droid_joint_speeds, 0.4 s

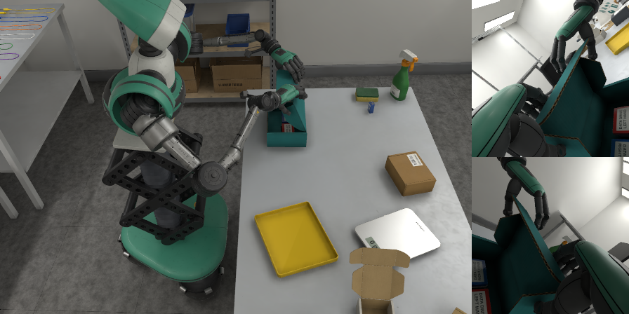R joints 56 31 -61 112 30 -43 20, 527 77 935, 43 31 -85, 49 71 50, 59, tips 14 9 125, 21 83 126, 4 83 125, -12 83 121, -27 85 109. L joints 15 56 -3 110 99 -47 -52, 530 234 935, 42 -33 -85, -46 73 -51, 57, tips 13 -10 124, 21 -82 126, 4 -82 126, -13 -80 122, -28 -81 109. Torso joints 226. Base. Camera 440 -1217 1917, -8 71 -70, 100 5 -6

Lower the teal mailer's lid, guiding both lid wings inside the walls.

[0.00, 0.00, 0.00, 0.00, 0.00, 0.00, 0.00, 0.61, -0.002, 0.022, 0.000, 0.002, -0.014, 0.001, -0.001, -0.008, 0.000, 0.000, -0.014, 0.000, 0.000, -0.013, 0.000, 0.00, 0.00, 0.00, 0.00, 0.00, 0.00, 0.00, 0.61, -0.002, 0.006, -0.001, 0.000, 0.002, 0.000, 0.000, 0.003, 0.000, 0.000, 0.005, 0.000, 0.000, 0.007, 0.000, 0.000, 0.000, 0.000, 0.000]
